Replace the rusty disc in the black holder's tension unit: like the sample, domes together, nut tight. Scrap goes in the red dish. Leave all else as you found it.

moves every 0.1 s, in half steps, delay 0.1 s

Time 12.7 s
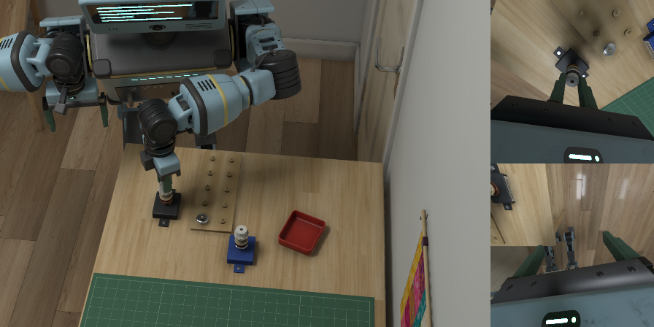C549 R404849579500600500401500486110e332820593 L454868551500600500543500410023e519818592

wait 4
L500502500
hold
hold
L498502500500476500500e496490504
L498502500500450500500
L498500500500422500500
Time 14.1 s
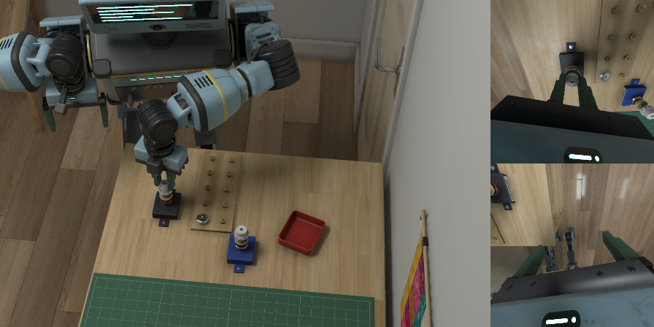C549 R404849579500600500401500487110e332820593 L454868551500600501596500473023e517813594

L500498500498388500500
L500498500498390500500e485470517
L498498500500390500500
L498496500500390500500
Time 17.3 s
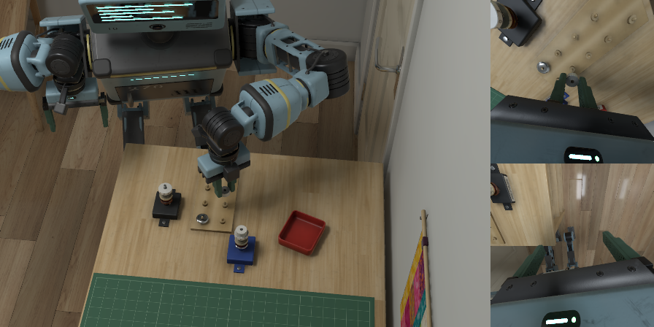C549 R404849579500600500401500486110e332820593 L488875551500600500587500550023e548824599

L500534500e502508498
L500520500
L498514500
L500514500
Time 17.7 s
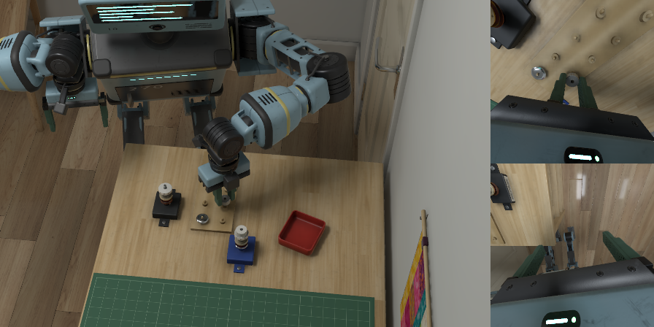C549 R404849579500600500401500486110e332820593 L488883551500600500587500550023e549828599

L500514500
L500512500
L500508500
hold
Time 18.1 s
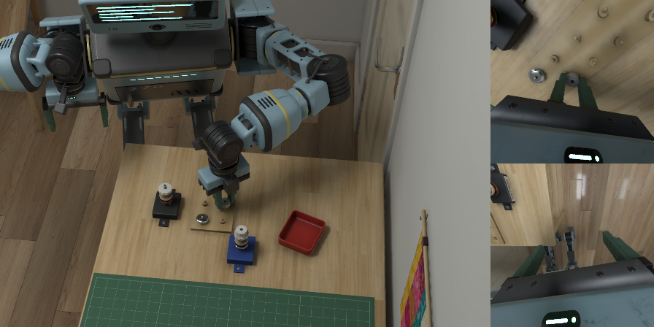C549 R404849579500600500401500486110e332820593 L488885551500600500587500550023e549829598

hold
L500500500
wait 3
L500500500500500500519
hold
hold
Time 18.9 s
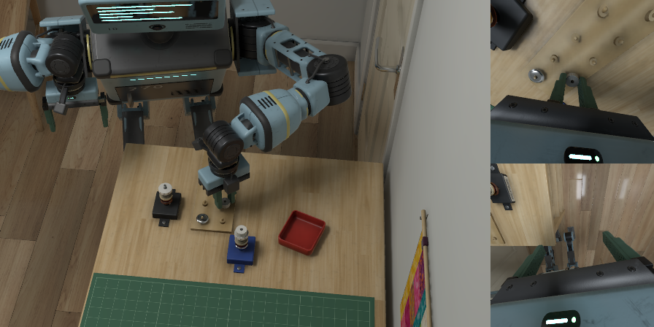C549 R404849579500600500401500486110e332820593 L488885551500600500587500550025e549829598

hold
hold
L500492500500514500500
L500480500500530500500
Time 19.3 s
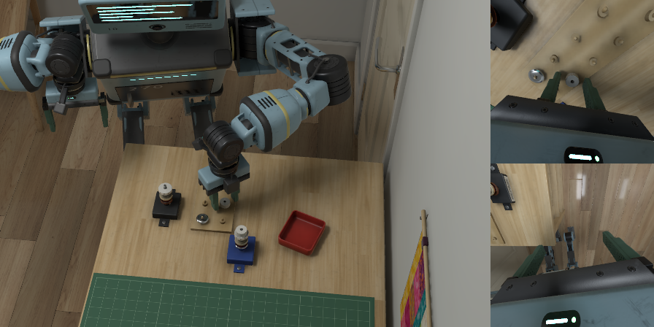C549 R404849579500600500401500486110e332820593 L488885551500600500587500550042e549829598

L500462500500550500500
L500446500502570500500
L496438500502582500500
L492438499500584500500
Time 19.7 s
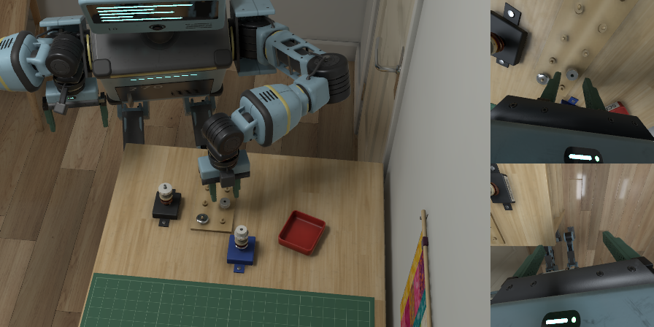C549 R404849579500600500401500486110e332820593 L488877552500600500599500516042e549827599

L486450499500578500500
L482462499500568500500e480486495
L482474499500556500500
L484484501500548500500
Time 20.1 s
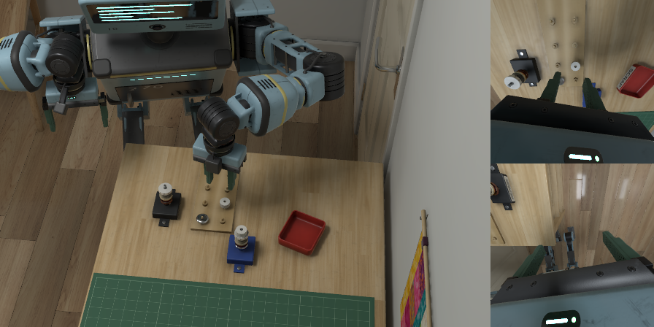C549 R404849579500600500401500486110e332820593 L486866551500600500591500458042e545824598

L480490501502556500500
L470490500502572500500
L460492499500582502500
L454494499500588502500
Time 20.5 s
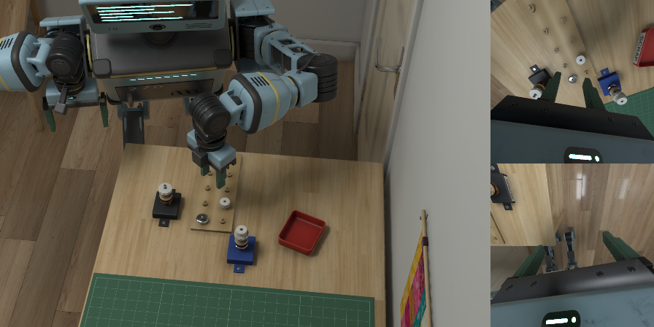C549 R404849579500600500401500486110e332820593 L481862552500600500564500423042e541825595

L450498499500588500500
L446500499500588500500e453502481
L444500498500588500500e455500485
L446500501500588502500
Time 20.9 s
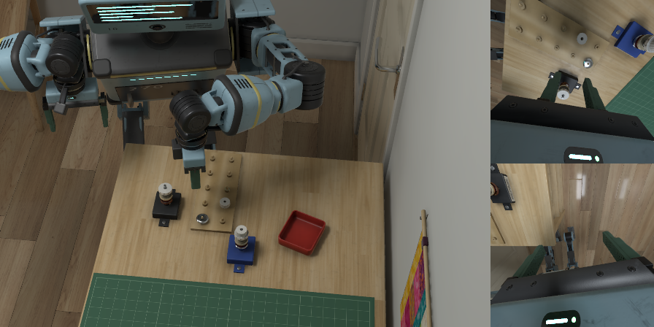C549 R404849579500600500401500486110e332820593 L470862551500600500503500400042e532826591

L450502501502586502500
L456502499500584500500e460492493
L468504500500570500500e472488498
L480504501500552500500e484496499
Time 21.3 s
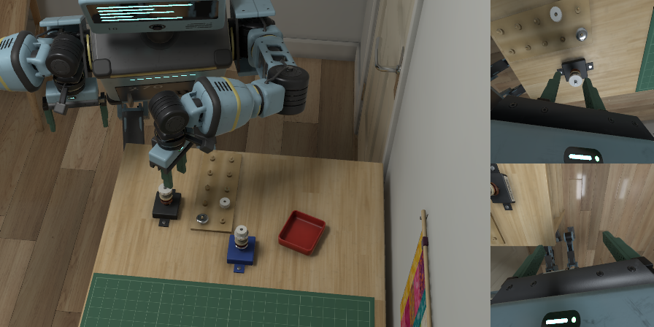C549 R404849579500600500401500486110e332820593 L459862551500600500442500419042e523827589

L484516499500530500500
L480530499500512500500
L484542499
L494546500
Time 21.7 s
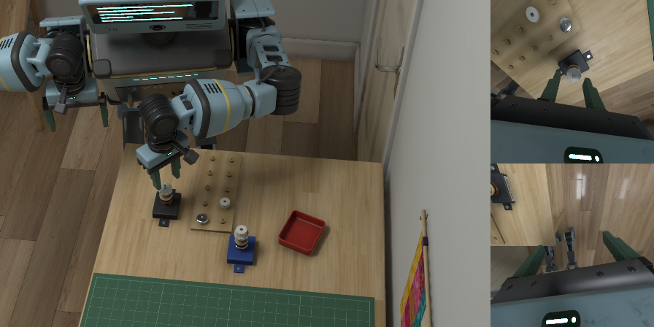C549 R404849579500600500401500486110e332820593 L454867551500600500423500437042e519829588

L500534502
L500516500
hold
L500502500
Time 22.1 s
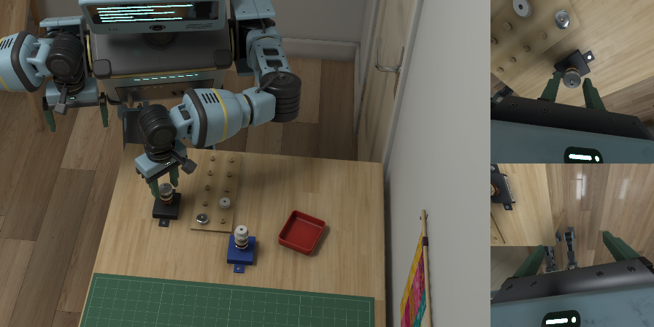C549 R404849579500600500401500486110e332820593 L453872551500600500423500436042e520831587

hold
hold
hold
hold
L500500500500502500460
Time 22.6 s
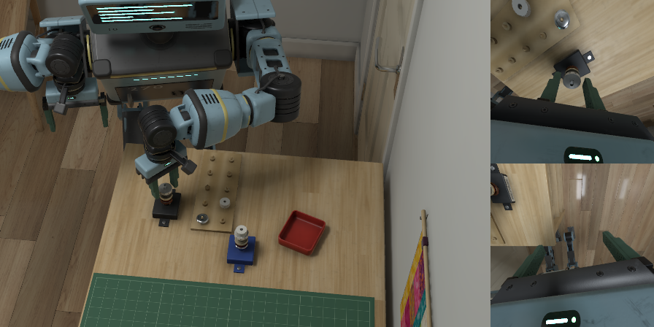C549 R404849579500600500401500486110e332820593 L453873551500600500423500436042e520831587

L500500500500502500460
L500500500500500500466
hold
L500492500
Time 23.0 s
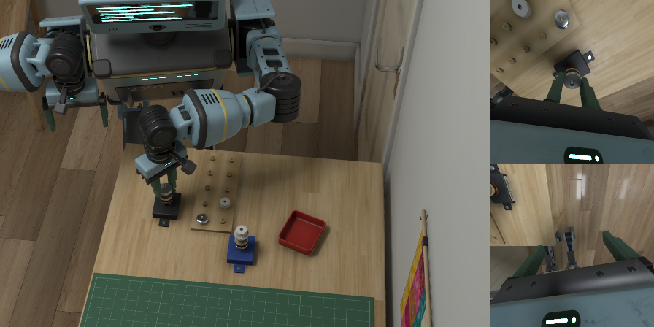C549 R404849579500600500401500486110e332820593 L454873551500600500423500437030e520831587

L500474500
L502456502
L506448504
L515456515
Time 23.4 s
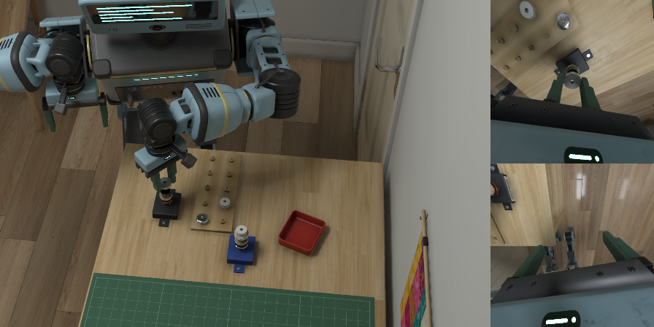C549 R404849579500600500401500486110e332820593 L454866552500600500423500437030e520829588

L532474532
L551488549
L564496564
L570502573e590500532
